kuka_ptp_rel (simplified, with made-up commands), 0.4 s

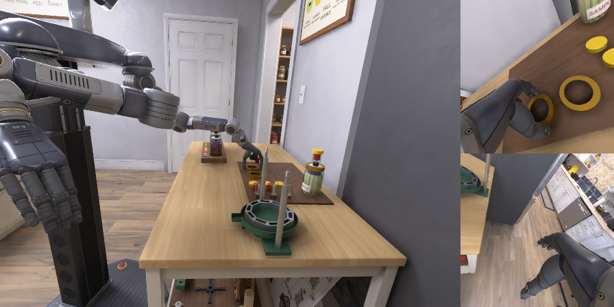R joints -11 78 84 131 -47 -107 -92, 321 -398 209, 0 0 -100, 96 -30 0, 96, tips 15 -12 123, 21 106 124, 4 106 125, -13 107 122, -28 104 102. L joints 66 53 -79 75 31 -57 35, 567 426 27, 0 0 -100, -92 -40 0, 66, tips 15 -5 124, 23 -86 126, 6 -86 126, -10 -40 65, -21 -39 59. Torso joints 593. Base. Camera 661 -646 406, -19 94 -28, 98 21 5

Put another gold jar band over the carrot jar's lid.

R: PTP_REL {A1 0.03, A2 0.04, A3 -0.10, A4 0.04, A5 -0.09, A6 -0.08, A7 -0.02}
L: PTP_REL {A1 3.75, A2 3.79, A3 2.81, A4 8.93, A5 -0.43, A6 -11.99, A7 7.36}
L: GRIP(48.7)
L: SET_thumb({thumb_x 1.0, thumb_y -21.8, thumb_z -7.3})
L: SET_index({index_x -1.1, index_y 13.8, index_z -2.5})
L: SET_middle({middle_x -1.1, middle_y 13.2, middle_z -3.4})
L: SET_ring({ring_x 0.0, ring_y 0.0, ring_z -2.8})
L: SET_little({little_x 1.2, little_y -1.0, little_z -2.7})
